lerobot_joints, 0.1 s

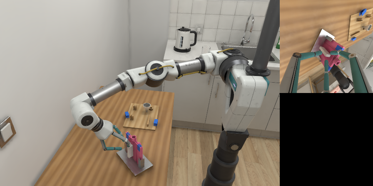R joints 91 -19 -129 24 -55 110 -3, 507 89 140, -43 -37 -83, -62 -54 56, 33, tips 0 -24 199, 20 11 200, -19 11 200. Torso joints 429. Base. Camera 332 834 894, 11 -85 -52, -99 -13 0
{"j1.pos": 91.2, "j2.pos": -19.0, "j3.pos": -128.5, "j4.pos": 24.2, "j5.pos": -55.1, "j6.pos": 110.0, "j7.pos": -2.6, "grip.pos": 19, "thumb_x.pos": 0.0, "thumb_y.pos": -24.0, "thumb_z.pos": 199.1, "index_x.pos": 19.6, "index_y.pos": 11.3, "index_z.pos": 200.1, "middle_x.pos": -19.5, "middle_y.pos": 11.4, "middle_z.pos": 199.8, "t1.pos": 428.6, "forward.pos": 0.0, "left.pos": 0.0, "turn_left.pos": 0.0}

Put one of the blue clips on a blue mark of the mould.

{"j1.pos": 96.4, "j2.pos": -9.4, "j3.pos": -124.3, "j4.pos": 35.5, "j5.pos": -55.1, "j6.pos": 106.2, "j7.pos": -0.1, "grip.pos": 19, "thumb_x.pos": 0.0, "thumb_y.pos": -24.1, "thumb_z.pos": 199.1, "index_x.pos": 19.3, "index_y.pos": 11.2, "index_z.pos": 200.0, "middle_x.pos": -19.9, "middle_y.pos": 11.1, "middle_z.pos": 199.6, "t1.pos": 427.9, "forward.pos": 0.0, "left.pos": 0.1, "turn_left.pos": 0.0}
